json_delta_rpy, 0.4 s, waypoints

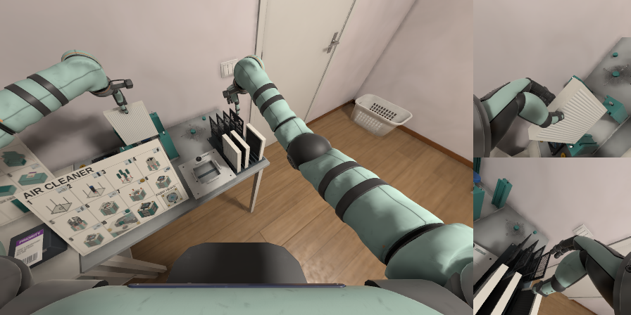R 646 14 304, 0 -1 -100, 92 40 0, 64, tips 13 1 104, 18 77 106, 4 78 105. L 585 411 337, 0 0 -100, -88 -47 0, 14, tips 13 -26 104, 18 -53 106, 3 -52 106. Base. Head 0 52. Camera 78 2 706, 61 0 -79, 0 -100 0

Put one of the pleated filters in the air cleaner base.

{"right": {"grip": 0.80, "thumb": {"thumb_x": 0.1, "thumb_y": -0.3, "thumb_z": 0.5}, "index": {"index_x": 0.0, "index_y": 0.2, "index_z": 0.0}, "middle": {"middle_x": 0.0, "middle_y": 0.2, "middle_z": 0.1}}, "left": {"position": {"x": 2.9, "y": 1.5, "z": -14.0}, "grip": 0.01, "thumb": {"thumb_x": 1.7, "thumb_y": -23.3, "thumb_z": -9.7}, "index": {"index_x": -0.8, "index_y": 13.1, "index_z": -4.4}, "middle": {"middle_x": 0.4, "middle_y": 9.0, "middle_z": -4.1}}, "head": {"pan": 0.0, "tilt": -0.1}}
